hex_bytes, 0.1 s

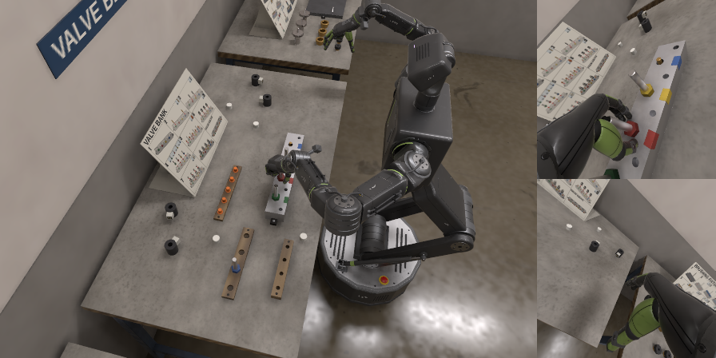R 304 993 1476, 1 100 0, -97 1 24, 96, tips 15 -12 123, 23 106 124, 6 106 125, -10 40 66, -21 39 60. L 39 1145 885, 0 100 -2, 62 -1 -79, 38, tips 14 -20 124, 24 -73 126, 6 -74 125, -10 -40 66, -22 -39 59. Base. Camera 1212, 0 80 61, 100 1 0

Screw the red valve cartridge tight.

8008008008008008000008008008008008008008008008008008008008008008008008008008048016259AF800800800800800800800800800800800800800800800800800800
